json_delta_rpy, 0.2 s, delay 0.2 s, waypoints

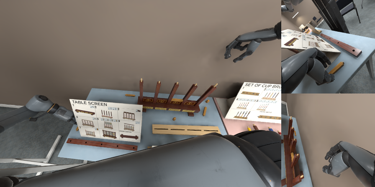R 421 -529 454, 0 0 -100, 94 35 0, 20, tips 17 29 124, 25 65 125, 6 65 125, -13 40 67. L 434 401 70, 4 -2 -100, 48 88 0, 32, tips 17 -22 124, 26 -71 125, 6 -71 125, -13 -40 66. Base. Head -12 55. Camera 120 -15 723, 56 -12 -82, -21 -98 0

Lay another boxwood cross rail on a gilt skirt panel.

{"right": {"position": {"x": 0.5, "y": -0.3, "z": -0.3}, "rotation": {"roll": 0.1, "pitch": -0.1, "yaw": -0.2}, "thumb": {"thumb_x": 0.2, "thumb_y": -0.7, "thumb_z": 0.2}, "index": {"index_x": 0.3, "index_y": 0.0, "index_z": 0.0}, "middle": {"middle_x": 0.0, "middle_y": -0.2, "middle_z": -0.3}, "ring": {"ring_x": -0.1, "ring_y": -0.1, "ring_z": -0.3}}, "left": {"position": {"x": -15.7, "y": 7.7, "z": -5.9}, "rotation": {"roll": 0.5, "pitch": 1.9, "yaw": 5.0}, "thumb": {"thumb_x": -0.8, "thumb_y": -0.4, "thumb_z": 0.0}, "index": {"index_x": -0.2, "index_y": 0.6, "index_z": 0.0}, "middle": {"middle_x": 0.0, "middle_y": 0.4, "middle_z": 0.0}, "ring": {"ring_x": 0.0, "ring_y": -0.1, "ring_z": 0.0}}, "base": {"forward": 0.1, "left": 0.0, "turn_left": 0.0}}
